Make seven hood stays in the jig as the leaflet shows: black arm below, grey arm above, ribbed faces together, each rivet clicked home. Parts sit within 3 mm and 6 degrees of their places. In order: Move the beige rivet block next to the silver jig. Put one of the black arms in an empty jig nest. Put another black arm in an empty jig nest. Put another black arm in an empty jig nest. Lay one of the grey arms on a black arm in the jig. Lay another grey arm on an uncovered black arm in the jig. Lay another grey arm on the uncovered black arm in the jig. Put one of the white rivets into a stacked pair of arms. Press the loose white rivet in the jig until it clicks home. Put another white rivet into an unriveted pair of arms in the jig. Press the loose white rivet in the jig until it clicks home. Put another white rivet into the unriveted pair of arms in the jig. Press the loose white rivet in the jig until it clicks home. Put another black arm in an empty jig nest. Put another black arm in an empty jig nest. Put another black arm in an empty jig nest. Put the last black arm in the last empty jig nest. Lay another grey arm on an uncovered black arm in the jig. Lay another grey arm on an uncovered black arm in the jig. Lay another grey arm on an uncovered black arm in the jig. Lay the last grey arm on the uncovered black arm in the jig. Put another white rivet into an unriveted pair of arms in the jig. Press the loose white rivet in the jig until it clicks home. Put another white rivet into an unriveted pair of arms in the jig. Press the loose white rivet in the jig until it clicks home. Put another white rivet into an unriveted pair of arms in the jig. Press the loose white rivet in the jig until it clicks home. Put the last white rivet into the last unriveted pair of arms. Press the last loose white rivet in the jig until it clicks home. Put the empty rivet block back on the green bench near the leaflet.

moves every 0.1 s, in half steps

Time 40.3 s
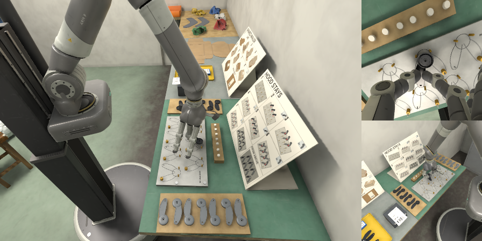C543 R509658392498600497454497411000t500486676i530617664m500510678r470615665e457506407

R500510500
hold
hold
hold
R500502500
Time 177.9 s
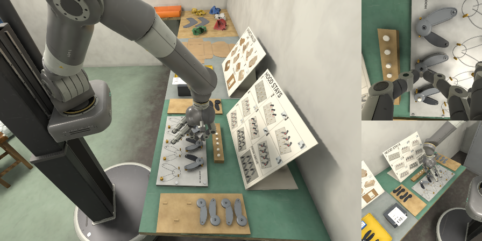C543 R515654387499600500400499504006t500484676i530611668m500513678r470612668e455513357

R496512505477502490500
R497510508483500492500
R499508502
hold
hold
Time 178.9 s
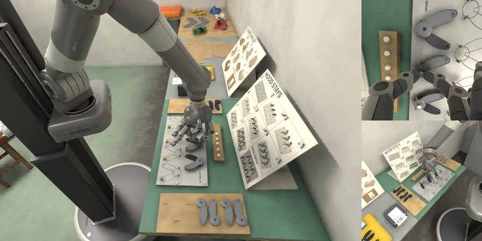C543 R514657387504599489400504504006t500484676i530611668m500513678r470612668e457511366

R500506500
R500504500
R500502500
hold
hold
Rt500504498m500495498r500499500
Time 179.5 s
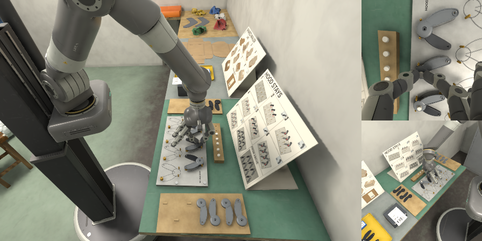C543 R515658387504599489400504504006t500484676i530611668m500513678r470611668e458512366

Rt500501499m500498499r500499500
Rt500499500m500501500r500501500
Rt500498500m500502500
Rt500497500m500503500
Rt500497500
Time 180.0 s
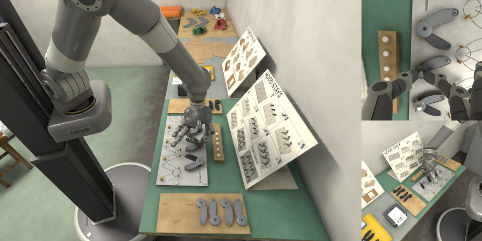C543 R515658387504599489400504504011t500481676i530611668m500516678r470612668e458512366

Rt500499500i500502498m500503500r500502499
Ri500507494r500508494
R500500500502500501500t500504500i500513489m500495500r500512490
R500496497511500509500t500505500
R502492494522500515500t500505500
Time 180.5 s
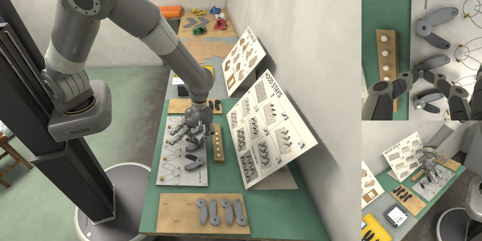C543 R514657387499600495400500504007t500483676i530619662m500513678r470620661e457513363

R502494494517500511500t500505500m500494500
R501498498506500505500t500505500m500494500
Rt500505500
Rt500501500m500497499
R501504498t500505498i500502498m500492497r500502498
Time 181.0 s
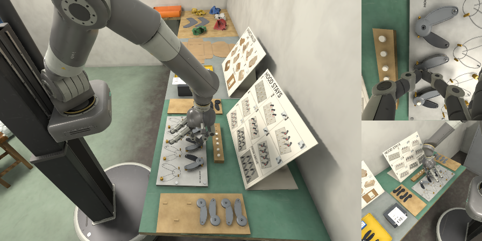C543 R515657386496600500400496504000t500488676i530620661m500508679r470620661e457515357

R500508500t500504498i500499500m500493497r500499500
R499510502i500499501r500498501
R500510500i500499500r500499501
R500512500t500505498i500500499m500493497r500501499
R500516500i500499501r500501499
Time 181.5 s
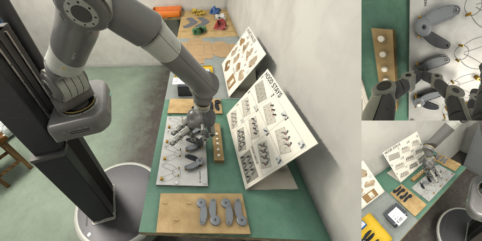C543 R515658386496600500400496504000t500488676i530616664m500507677r470615665e458516357

Ri500492505
Rm500493498r500496503
Ri500498501r500495503
Rt500504499
R500510500t500505498m500492497r500497502
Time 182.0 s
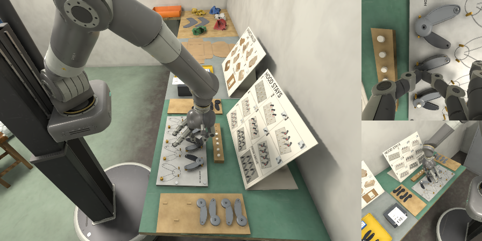C543 R515659386496600500400496504000t500489676i530607671m500507677r470610668e458516357

R500496500t500508497i500506496m500487495r500494503
R503478502t500509496m500485494r500493504
R522460515t500504497i500508494m500492496r500500499
R544452525500500497500t500495499i500509493m500504499r500512492
R564466535t500489500m500512500r500519487
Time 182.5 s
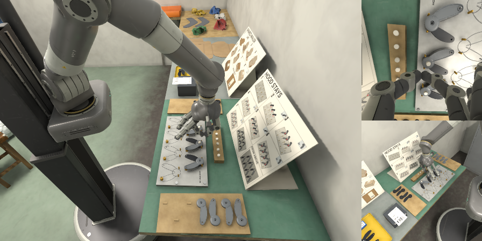C543 R522650390497600500400497504000t500487675i530614666m500509677r470613666e457514359

R573484540501500498500t500490501i500507495m500513501r500515489
R564500535i500505496r500508493
R547510527500500497500i500505496e532528508
R530516516i500506494r500505496
R517518508r500505496
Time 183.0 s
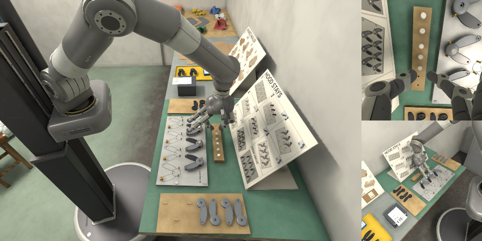C543 R535652398498600500400498504019t500478676i530621660m500520678r470621660e466522363

R508512503i500504496
Ri500503497
Ri500503497
hold
R500504500i500503497
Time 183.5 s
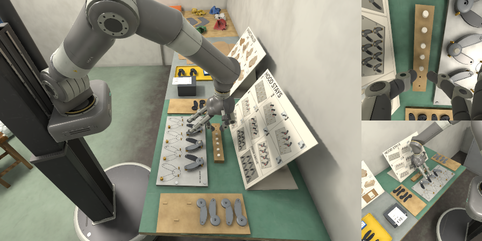C543 R536653398498600500400498504019t500478676i530619662m500520678r470625657e467523363

R501516498i500503497
R502526497i500503497
R501528498i500503497
R500522500
R500516500i500505496
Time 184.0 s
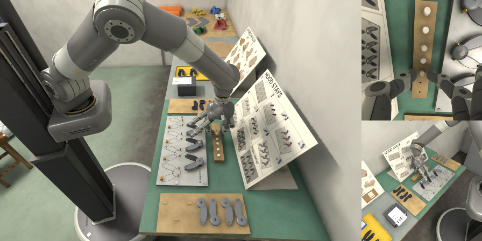C543 R536659398498600500400498504019t500478676i530615665m500520678r470625657e470526363

R500512500i500506495
R500508500
R500502500i500505496
Ri500505496
Rt500504500i500506495m500496500
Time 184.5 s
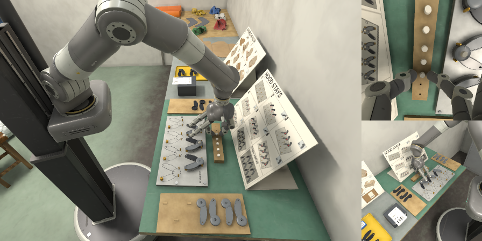C543 R536660398498600500400498504019t500478676i530622660m500520678r470625657e471527363

Rt500505500m500495500
Rt500505500m500495500
Rt500505500m500495500
Rt500505500m500495500
Rt500501499m500498499
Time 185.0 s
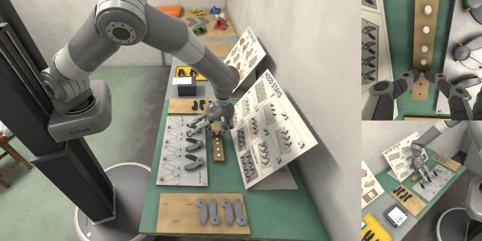C543 R536660398498600500400498504008t500484676i530625657m500515679r470625657e471527363

Rt500503498i500498502m500494497r500498502
Rt500504498i500494505m500492496r500494505
Rt500505498i500492507r500492507
Ri500492506r500492506
R500498500i500492506r500492506
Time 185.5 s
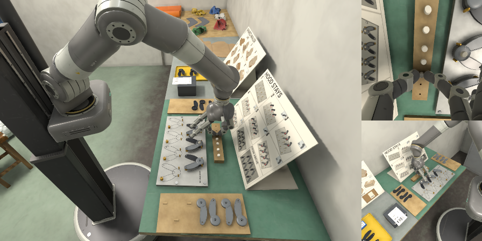C543 R536660398498600500400498504007t500484676i530616664m500514677r470616664e471527363

Ri500493505r500493505
Ri500492505r500492505
hold
Ri500494504r500494504
R500498500i500494503r500494504
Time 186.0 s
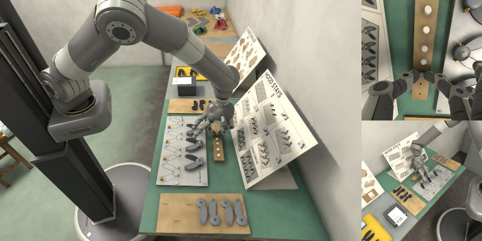C543 R536660398498600500400498504007t500484676i530606671m500514677r470606671e471527363

R500484500
R498468499m500494498r500498501
R493454489500506500500i500498501
R485448478500512500500
R471458459500524500500i500498501r500499500
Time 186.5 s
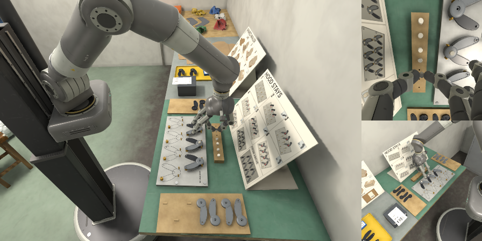C543 R534649394499600500401499511007t500484676i530601673m500514678r470603673e465520362

R460472441500538500500
R451484423502552501500r500498501
R446494414502558501500
R446504414500558500500
R450512422499552502500
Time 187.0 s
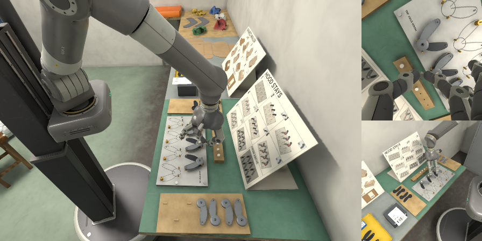C543 R520647372499600501419499558007t500484676i530600674m500514678r470601674e451511357

R460520438499542502500
R470526451500530500500
R481528469500518500500
R490526484500508500500
R495516493
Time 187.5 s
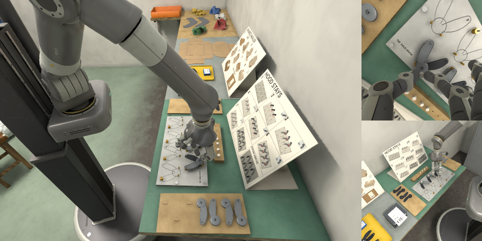C543 R514654363499600502433498574007t500484676i530600674m500514678r470601674e449511353

hold
hold
hold
R500506503493500509500
R499510504486500517500
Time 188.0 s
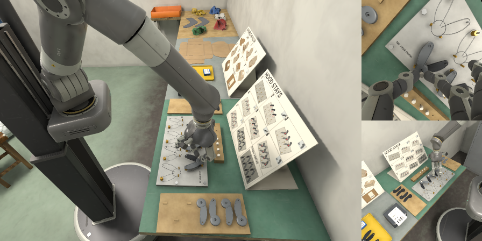C543 R513655363497600499433498574007t500484676i530600674m500514678r470601674e451512354

R502510504488500511500
R502508501495500503500
R498504499
R500502500
hold
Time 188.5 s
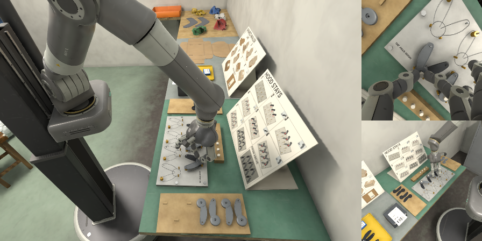C543 R513657363491599494433499574007t500484676i530600674m500514678r470601674e455513357

hold
R500502500
R502506501
R500506500
R500504500
R500504500
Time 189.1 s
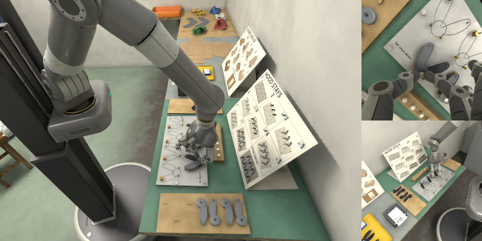C543 R513658363491599494433499574007t500484676i530600674m500514678r470601674e456514357

R500504500
hold
hold
R500500500
hold
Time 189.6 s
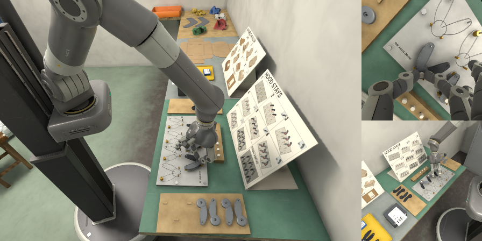C543 R514658363492599494433499574007t500484676i530600674m500514678r470601674e456514357

Rt500504499m500495499
Rt500501500m500498500
Rt500499500m500501500
Rt500497500m500502499
hold
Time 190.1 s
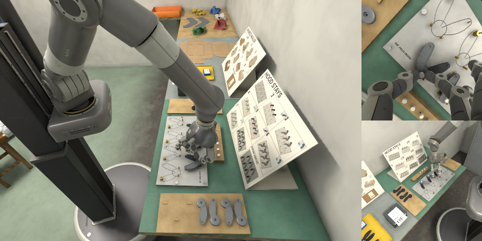C543 R514658363492599494433499574011t500482676i530600674m500516678r470601674e456514357

hold
R500500500503500500500t500504500i500525483m500497500r500524483
R498494499509500495500
R498490499517500488500t500505500m500496501
R498492496t500505500m500496500
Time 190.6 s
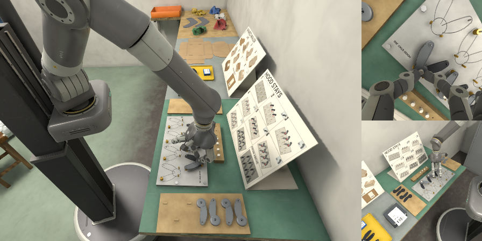C543 R513657363497600502433496574004t500486676i530624658m500513678r470623658e452514353

R500496497505500497500t500505500m500496500
Rt500505500m500495500
R499502502m500496500
R499506502t500503499i500499501m500496498r500499501
R500508500t500504499i500493506m500494498r500494505
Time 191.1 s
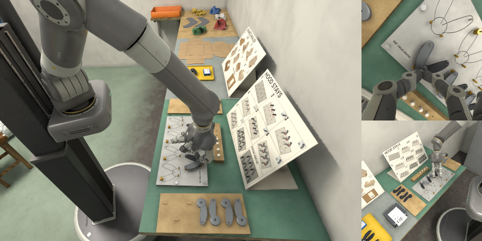C543 R513658363497600503433496574000t500490676i530624657m500510678r470624657e451514352

R501510498r500493506
R500510500i500492506r500492506
R500510500t500504498i500493505m500493497r500492506
R499514502i500492505r500492506
Ri500492505r500493505
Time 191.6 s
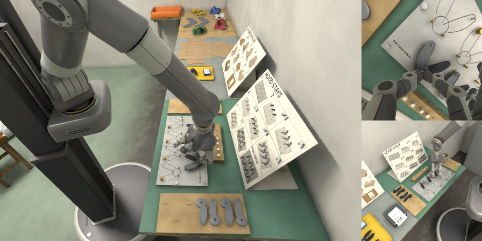C543 R514659363498600503433496574000t500491675i530612667m500510678r470612667e452514351

R497512500i500493504r500493504
Ri500495503
Rr500497502
R497508500t500504499i500499501m500491497
R499490502i500501500r500501500
R498470506502502501500i500502499m500492497r500502499
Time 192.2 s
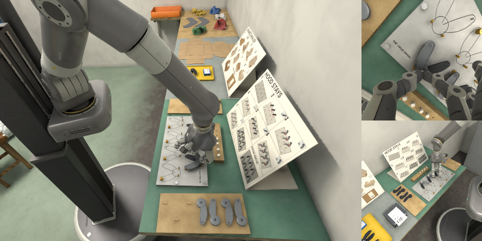C543 R514658363497600503433496574000t500490676i530606670m500509678r470606671e451514352

R500454523500512500500t500502499i500506497m500495498r500506496
R500450541500522500500t500497499i500512491m500501499r500512491
R501456560499534502500t500493500i500515489m500505500r500515488
R501466572499546502500i500512490m500505500r500513490
R503472587500558500500r500507494
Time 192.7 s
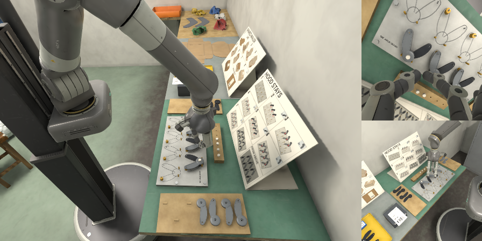C543 R514646376498600503454496589004t500485676i530623658m500513678r470622659e447506362

R504476598500566500500r500503498
R503480602500568500500i500505496
R503484602500572500500i500505496
R502488601500572500500
R503492602500572500500i500502498
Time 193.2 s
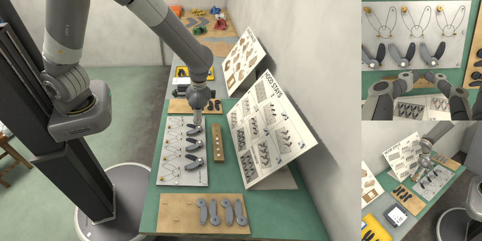C543 R514641404501600503520497598008t500483676i530624657m500514678r470625657e448501381

R503496602500572500500
R503500602500572500500e512504558
R503502602500572500500
R503506602500572500500
R503510602500572500500
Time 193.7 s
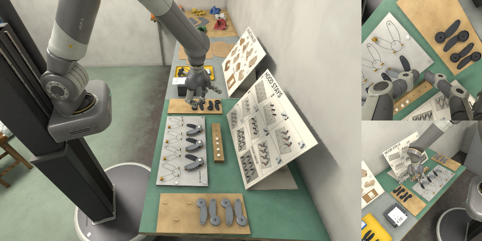C543 R515641432502600501579498562008t500483676i530625657m500514678r470625657e452502399

R503514599500568500500
R503518589500560500500
R503522577500552500500
R502524562501540498500
R501526547501528498500
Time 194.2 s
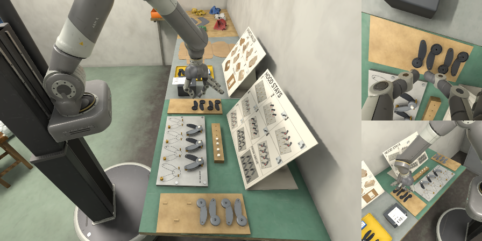C543 R516646454501600499599499515008t500483676i530625657m500514678r470625657e456508416

R500528528501516498500
R500528516
R499516507
hold
hold
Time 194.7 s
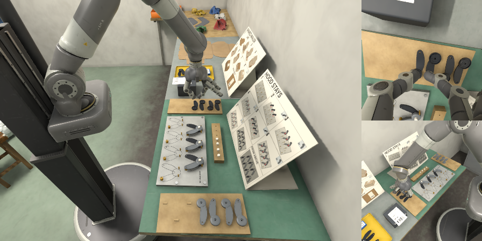C543 R516652460502600500600498505008t500483676i530625657m500514678r470625657e458512421

R500498500502500501500
hold
R500500500500500500500
R500504500
R500522503500502500500
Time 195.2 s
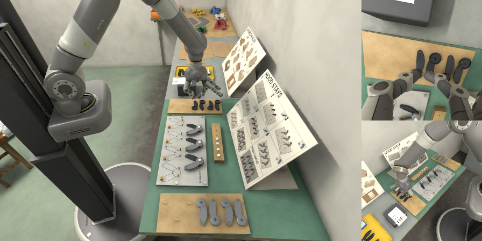C543 R516652460502600500600498505008t500483676i530625657m500514678r470625657e459512420

R499542504
R500544503500502500500
R500536500
R498524499
R500518500
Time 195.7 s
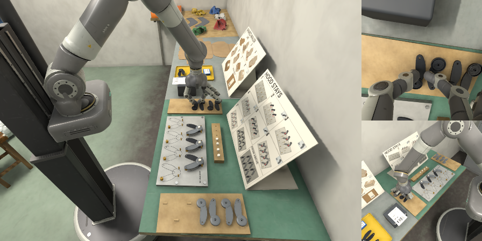C543 R516662460501600500600499503008t500483676i530625657m500514678r470625657e463517423

R500510500
hold
hold
Rt500504500m500497500
Rt500505500m500496500
